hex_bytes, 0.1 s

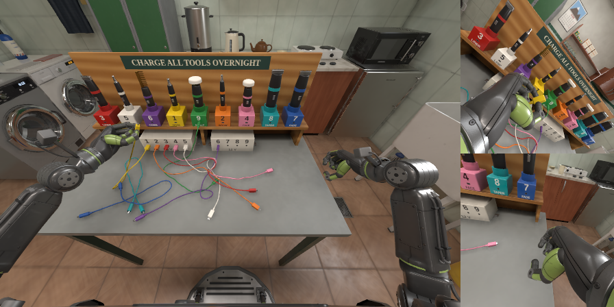R 338 443 346, -42 89 17, 28 -5 96, 17, tips 17 25 107, 17 69 107, 6 44 74, -10 40 66, -21 39 60. L -299 310 411, 86 7 51, 51 0 -86, 4, tips 18 -33 107, 18 -59 109, 7 -45 63, -10 -44 56, -22 -42 50. Base. Head 0 46. Camera 557, 0 72 70, 100 0 0

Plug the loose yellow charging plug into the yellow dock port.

800800800800800800D1D8008008008008008008008008008008008008008008007DF7FA8358AB7807F1FFF800800800800800800800800800800800800800800800800800800800800
